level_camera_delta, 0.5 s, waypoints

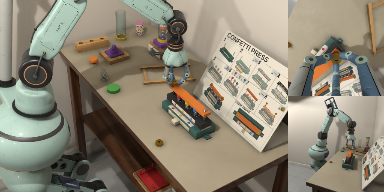R 118 988 1444, 1 100 1, 71 -2 70, 21, tips 0 -17 146, 17 9 146, -17 10 146. Camera 1895, 0 59 81, 100 0 0

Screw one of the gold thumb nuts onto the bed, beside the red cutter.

R500500502501629500485t500510495i486495494m514491492
